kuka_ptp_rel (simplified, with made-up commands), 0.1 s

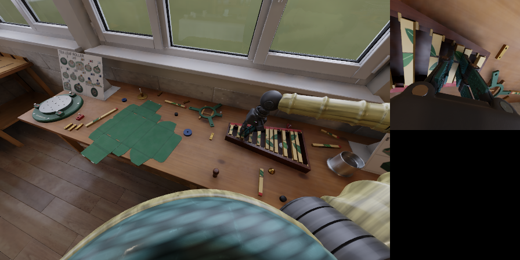R joints 150 84 18 128 -89 -64 -107, 538 -414 797, 13 20 -97, 54 81 24, 16. Torso joints 547. Base. Head -15 49. Camera 125 -21 1392, 63 -17 -76, -26 -97 0

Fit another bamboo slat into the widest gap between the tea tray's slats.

PTP_REL {A1 0.06, A2 0.09, A3 0.00, A4 0.04, A5 -0.05, A6 -0.08, A7 0.00}
GRIP(9.7)
